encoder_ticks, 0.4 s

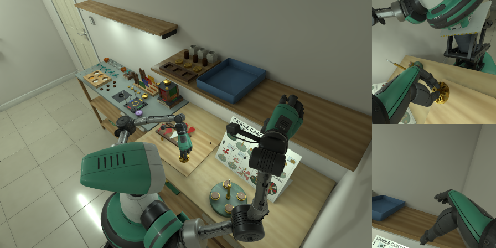R joints 128 39 -19 73 62 -96 24, 466 -303 676, 63 44 -64, 73 -5 68, 96, tips 15 -12 123, 21 106 124, 4 106 125, -13 107 122, -28 104 102. L joints 101 57 -81 107 127 -86 -70, 412 138 121, 0 1 -100, 52 85 1, 5, tips 16 -37 124, 24 -54 125, 6 -59 126, -10 -43 56, -22 -42 51. Torso joints 191. Base. Camera -23 -514 1133, 43 58 -70, 75 -66 -9
3509,2491,1827,2875,2757,953,2326,96,15,-12,123,21,106,124,4,106,125,-13,107,122,-28,104,102,3196,2693,1125,3264,3495,1069,1254,5,16,-37,124,24,-54,125,6,-59,126,-10,-43,56,-22,-42,51,191,0,0,2048

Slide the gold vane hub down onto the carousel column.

3502,2494,1829,2881,2759,954,2328,96,15,-12,123,21,106,124,4,106,125,-13,107,122,-28,104,102,3258,2488,1139,3178,3504,1098,1383,0,17,-56,117,22,-46,122,5,-46,120,-11,-43,56,-21,-41,52,192,0,0,2048
